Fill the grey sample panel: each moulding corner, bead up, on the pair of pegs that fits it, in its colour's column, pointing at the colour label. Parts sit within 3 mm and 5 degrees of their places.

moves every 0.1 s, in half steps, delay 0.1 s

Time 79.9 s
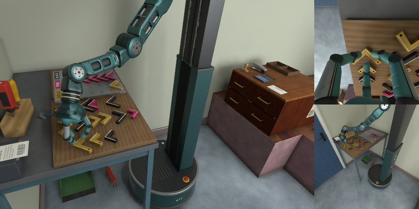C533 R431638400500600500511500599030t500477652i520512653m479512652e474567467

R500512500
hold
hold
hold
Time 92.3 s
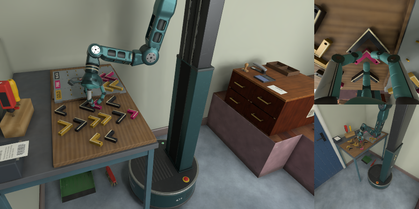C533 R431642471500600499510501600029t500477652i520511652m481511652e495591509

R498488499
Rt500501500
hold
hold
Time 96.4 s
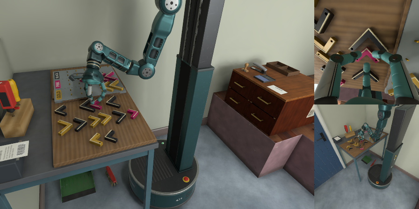C533 R430640472499599489510511599031t500476652i521512652m480512652e491613510

hold
hold
R498502499504500500500t500501500i499500500
R495504496507500499500t500506498i493496497m507496497
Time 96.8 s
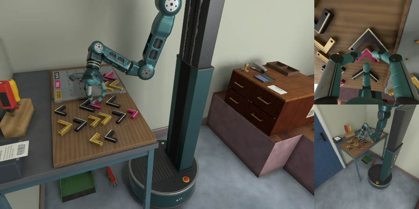C533 R430640472499599490510510599030t500477652i521512652m480512652e490613509

R492504492512500498500t500502500i498499500m502499500
R491504490513502499500t500503499i496498499m504498499
R492504492512502498500t500508496i489494495m510494495
R495504496507500499500t500500501i500500501m500500501
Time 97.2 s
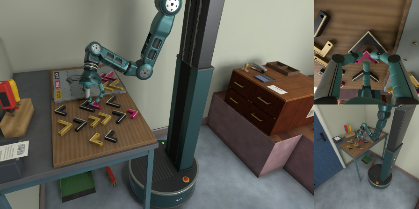C533 R429641470500600499511501599019t500482651i515509651m485509651e487612507

Rt500506498i493496497m507496497
Rt500496503i505503504m494503504
Ri504502502
hold
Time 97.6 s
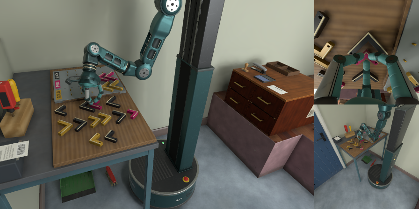C533 R428641470500600500510500599018t500482652i515508652m485508652e487611506

hold
hold
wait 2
R500506500
R500510500
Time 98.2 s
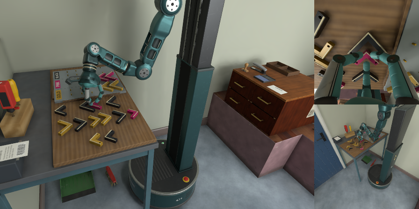C533 R428641470500600500510500599022t500481653i517510652m483510653e487611506

R500510500
R502508501
R506504502
R509502504
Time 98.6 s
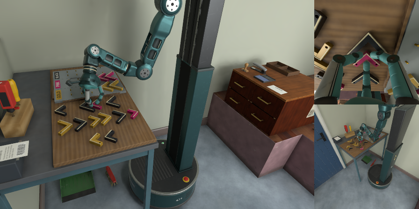C533 R429643470500600500510500599022t500481653i517510652m483510653e488612507

R511500505
R511500505t500497500i502501500m498501500
R506494502t500496500i503502500m497502500
R502486501
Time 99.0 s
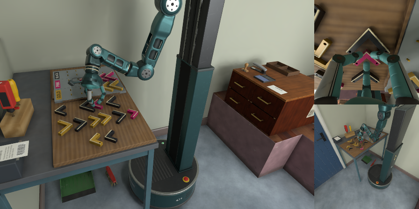C533 R431643471500600500510500599026t500478653i518511652m482511653e490612507

R498486499
R498488499
hold
hold
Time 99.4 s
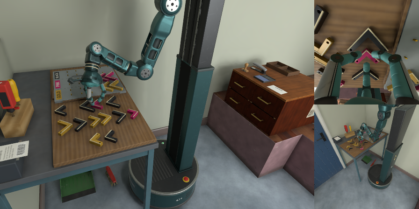C533 R431640471500600500510500599030t500477653i520512652m480512653e489612507

hold
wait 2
R500494500
R502488501
R500484500
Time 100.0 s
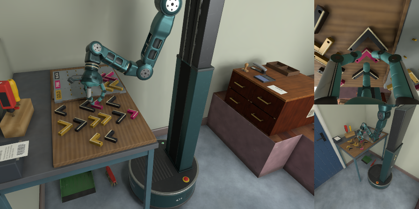C533 R431639471500600500511500599030t500477653i520512652m480512653e488612507

R500484500
R500490500496500500500
R501496503491500500500
R501498507484500502500
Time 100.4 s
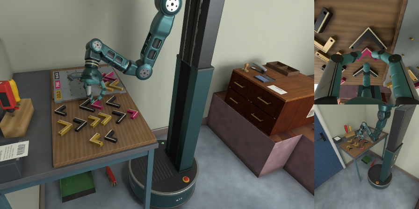C533 R431637471500600496510504599030t500477653i520512652m480512653e488612507

R500500509480500502500
R501504507480500502500
R500508504486502503500
R499514502493500501500
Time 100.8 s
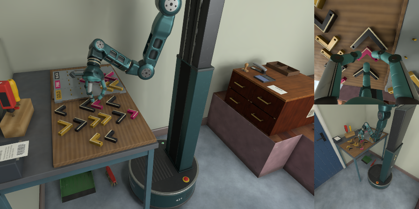C533 R431637472498599483511517598030t500477653i520512652m480512653e492613511

R500516500
R500514500
R500510500
hold
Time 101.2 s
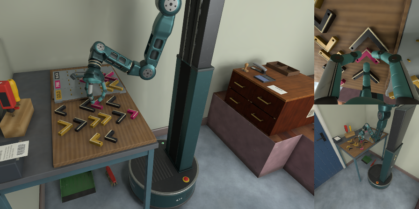C533 R431640472498598482510518598030t500477653i520512652m480512653e493614511

hold
hold
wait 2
R496500494507500499500
R493500491514498497500
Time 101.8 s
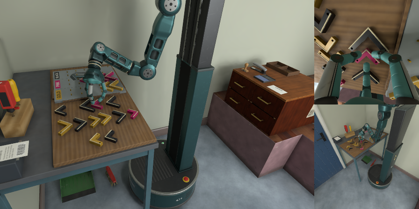C533 R431640472498599484510516598030t500477653i520512652m480512653e492613511

R494504493512498498500
R497510497t500503500i498499500m503498500
R500518500t500505500i496498500m505497500
R501520498t500505500
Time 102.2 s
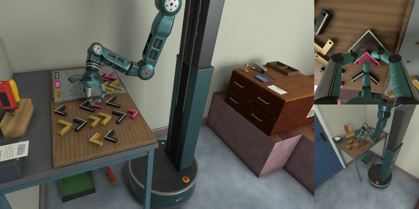C533 R430643471499599489510511599026t500479653i519511652m482510653e491613510

R501516498t500505500i496497500m505497500
R499510497t500505500i496497500m505497500
Rt500501500i499500500m502499500
Rt500504498i495497497m506496496
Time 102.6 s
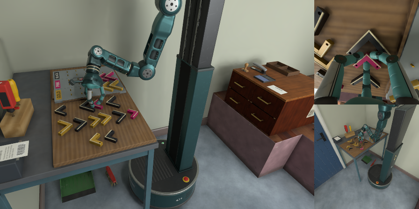C533 R430645471499599489510511599019t500482653i516509653m485509654e492613510

R500502500t500507496i491495495m511493493
Rt500510495i488493493m514492492
hold
hold
R500492500
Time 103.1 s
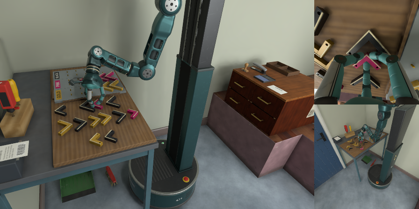C533 R430645471499599489510511599017t500483652i515509652m485508653e492613510

R500482500
R500474500
R500472500
R500478500
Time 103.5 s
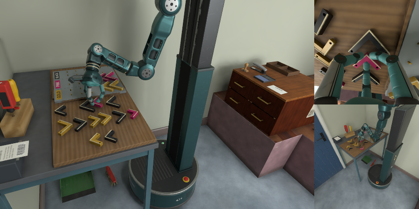C533 R430640471499599489510511599017t500483652i515508652m485508653e490613509

R500488500
R500494500
R500498500
hold
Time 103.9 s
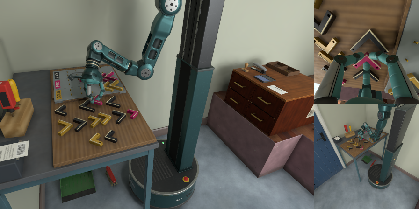C533 R430638471499599489510511599017t500483652i515508652m485508653e489612509

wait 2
R500494500i490495495
R500488500
R500482500
R498482504
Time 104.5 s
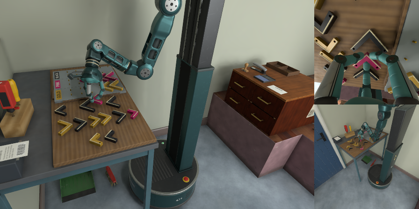C533 R430636471499599489510511599017t500483652i515509652m485508653e489612509

R490488513
R477496527
R457498553
R440498579
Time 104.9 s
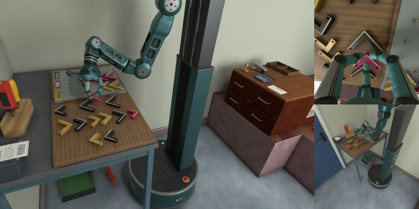C533 R425635477499599489510511599017t500483652i515509652m485508653e484611510

R429500594498500499500
R425502598
R425500598500502500500
R423498597
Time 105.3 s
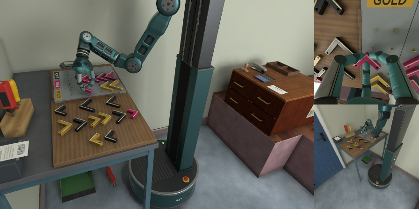C533 R409635498500599487510512599017t500483652i515509652m485508653e472605518

R425498598i490495495m513491492
R428500595
R436500583500500500500
R443500571501500498500
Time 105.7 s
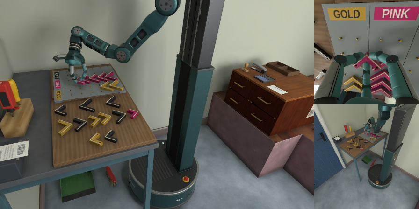C533 R394635518500599487510513599017t500483652i515509652m486508652e458594528

R461502551
R475506533i490495496m513491493
R488512517i490495496m513491493
R496514505i490495496m513491493
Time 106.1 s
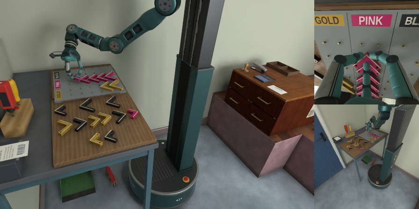C533 R387636526501599488510512599017t500483652i515509652m486508652e452587533

R500514500i490495495m513491493
R500510500i490495495m513491493
R500506500i490495495m513491493
Ri490495495m513491493
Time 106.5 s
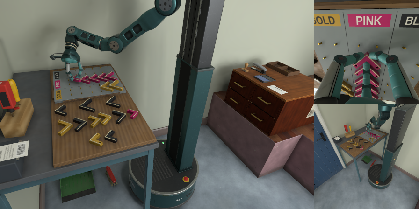C533 R387638526501599488511512599017t500483652i515509652m486508653e452587533

Ri490495495m513491493
Ri490495495m513491493
Ri490495495m513491492
Ri490495495m513491492
Ri490495495m513491492
Ri490495495m513491493
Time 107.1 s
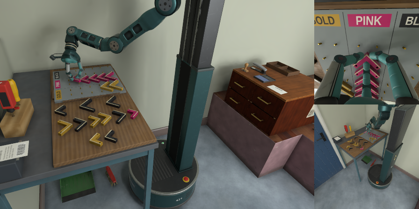C533 R387638526501599488511512599017t500483652i515509652m486508653e452587533

Ri490495495m512491493
Ri490495495m512491493
R500502500i490496495m512491493
R500508500i490496495m512491493
R500510500i490496495m512491492
R500512500i490496495m512491492
R501512498i490496495m512491492
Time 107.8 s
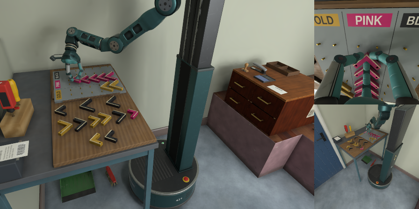C533 R387640526501599488510512599017t500483652i515509652m486508652e452587533

R501510498i490496496m512491493
R500508500i490496495m512491493
Ri490496495m512491493
Ri490496495m512491493
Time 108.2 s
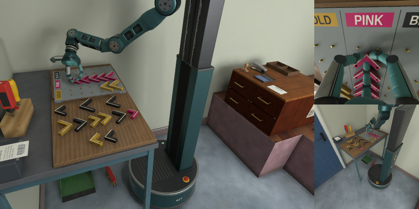C533 R387642526501599488510512599017t500483652i515509652m486508652e452587533

Ri490496495m512491493
Ri490496496m512491493
R500502500i490496496m512491493
Ri490496496m512491493
Ri490496496m512491493
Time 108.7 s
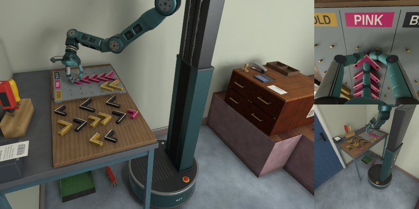C533 R387642526501599488510512599017t500483652i515509652m486508652e452587533

Ri490496495m512491493
Rt500507497i492497497m509493495
Rt500502499i497499499m503498499
Rt500499500i501500500m499500500
Rt500499500i501501500m499501500
Rt500498500i502501500m498501500
Rt500498500i502501500m498501500
Rm497502500
hold
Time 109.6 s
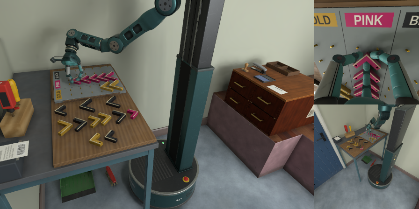C533 R387642526501599488511512599022t500480652i518510652m485509651e452587533

R502500501t500498500i501501500m495503501
R502494501t500496500i502501500m492504501
R502486501i503502500m491505501
R501478498m492505501
R502474496499498502500
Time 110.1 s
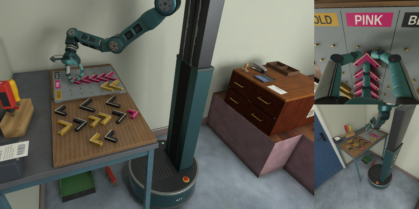C533 R388640526501599488511512599032t500476652i520512652m477513652e452587533

R504480480500494500500m501500500
R511488459500488500500m503498500
R519496425502480501500
R527500396503472503500
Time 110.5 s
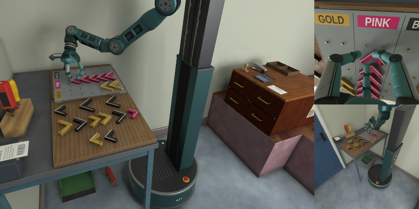C533 R390637517501599488502512599032t500476652i521512652m478513652e454590528

R532500381505468504500
R533500377504466506500
R534500375502466505500
R534500377503466503500
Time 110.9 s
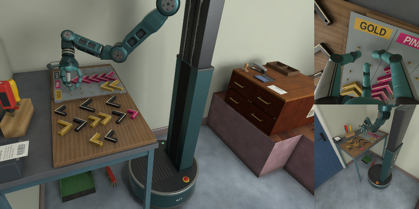C533 R397637491499600492477508597032t500476652i521512652m479512652e457595514

R534500377503464503500
R534500377503464503500
R534498375501464503500
R533500377504462502500
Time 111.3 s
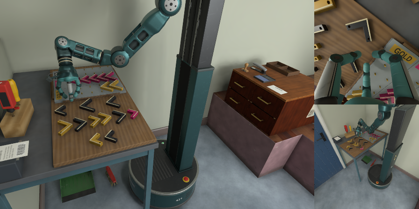C533 R404637465499600494452504587032t500476652i521512652m479512652e459594500

R533500377504460502500
R532498381504460502500
R529498393504462500500
R525500406505466498500
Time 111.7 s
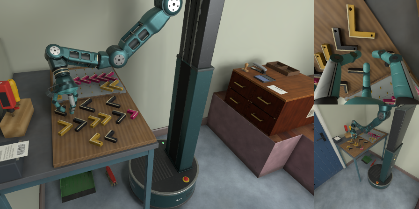C533 R411637440499600498428501570032t500476652i521512652m479512652e457586484

R519502432503476497500
R513504455500486500500
R507510479499492502500
R501512492
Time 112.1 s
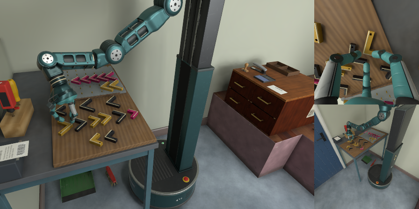C533 R414638429500600500420500560032t500476652i521512652m479512652e455579476

R498512499
R500510500
R500506500
hold
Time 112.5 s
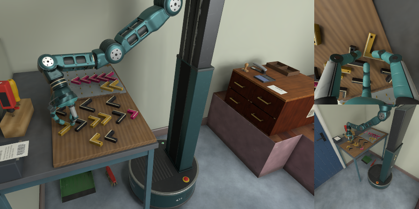C533 R414640428500600500420500559032t500476652i521512652m479512652e455578476

hold
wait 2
R499508502
R497516501t500503500i498499500m502499500
R497520501t500505500i496498500m504498500
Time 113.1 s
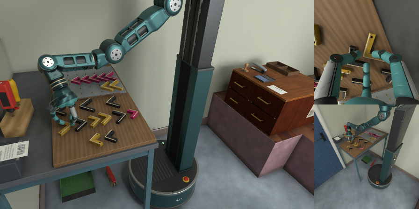C533 R414641429500600500420500559032t500476652i521512652m479512652e455578476

R498520499t500505500
R500516500t500505500i496498500m504498500
R500510500500500500500t500505500i496498500m504498500
Rt500505500i496498500m504498500
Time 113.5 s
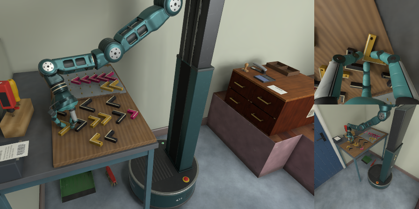C533 R414645429500600500420500559022t500482653i517510652m483510652e454577475

Rt500499500i501500500m504498500
Rt500502499i498499499m501499499
Rt500509495i489494494m510494494
R498492499t500517492i480488489m518490489
R500482500t500520489i475486484m523487485
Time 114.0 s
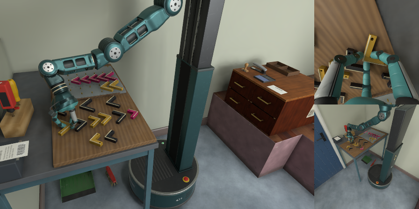C533 R414645429500600500420500559017t500484652i516509652m486508652e454577475

R500470500t500519490
R501464503500498500500
R501466507500490500500i477487485
R502476516499484502500i478487486
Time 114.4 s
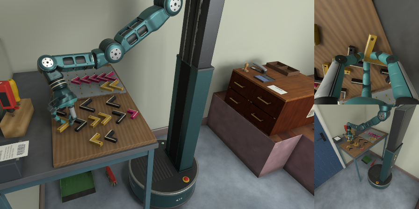C533 R414639429500600500419500558015t500485652i515508651m487508651e455578476

R502484520492490509500
R503492523485496520500
R507496525481500524500
R508494532478496532500
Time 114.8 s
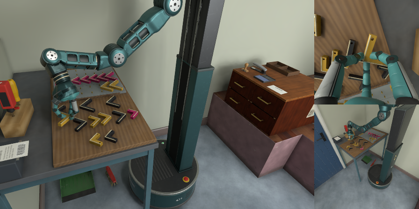C533 R414636433490599492415496553015t500485652i515509651m487508651e462590483

R508490543476488544500
R509486550477478553500
R512484558487466564500
R511484561500454572500
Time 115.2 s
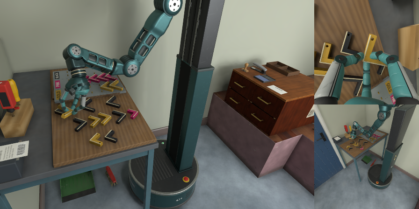C533 R415633442460587472414475545015t500485652i515509652m487508651e479606496

R510486557517446573500
R506486551531442570500
R505488544547440564500
R505492539558440558500
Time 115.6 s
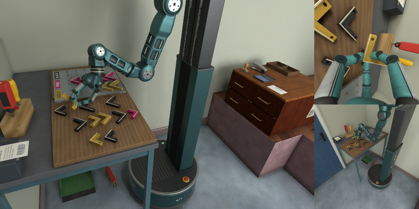C533 R416629454434563460430429504015t500485652i515509652m487508651e494613504

R504492537570438550500
R504492537578438542500i478486485
R502494536584440532500
R502494536586444522500i478486485
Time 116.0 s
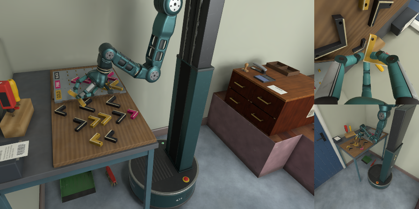C533 R417627462431560460470426440015t500485652i515509652m487508651e499614505

R501494538587448509500i478486485
R500498541586452498500i478486485
R500500546581456485500i478486485
R500502555575460473500i478486485
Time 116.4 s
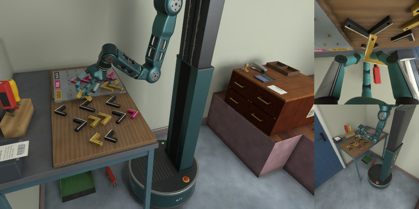C533 R418627472441578478505477403015t500485652i515509652m487508651e496613501

R502508566561462461500i478485485
R502514575544462449500i478485485
R502518581527460442500i478485485
R502522581514456443500i478485485
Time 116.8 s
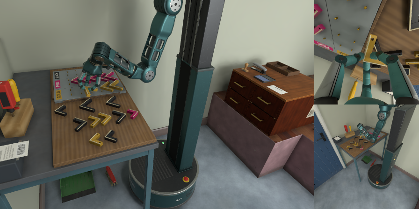C533 R419630487472596500533509406015t500485652i515509652m487508651e488611500

R503524578507446457500i478485485
R505524570502440475500i478485485
R508516556500444489500i478485485
R507506540501456498500i478485485
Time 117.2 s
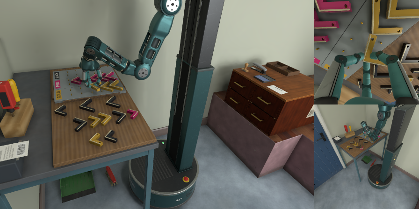C533 R421635503500600500568499427015t500485652i515509652m487508651e487612508

R503502523501472503500i478485485
R500502511501486503500i478485485
R500500504i478485485
Ri478485485
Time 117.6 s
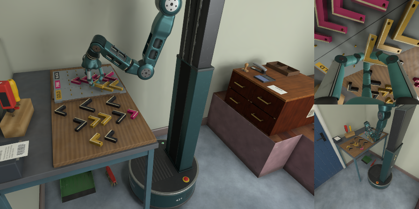C533 R421635508500600500580500440015t500485652i515509652m487508651e490613510

R500500500500500500500i478485485
Ri478485485
Ri478485485
R500500500i478485485
